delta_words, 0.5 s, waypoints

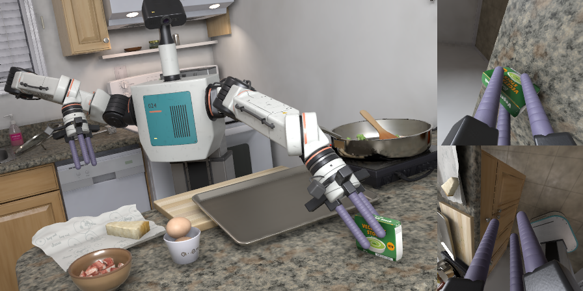R -450 303 1379, 19 90 -40, -98 22 3, 40. L 242 383 802, 40 73 -55, -78 59 21, 37. Camera 424, -3 21 98, 99 13 0

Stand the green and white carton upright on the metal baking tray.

R right 0 L left 9 up 69 away 23 tipaway 0 close 2
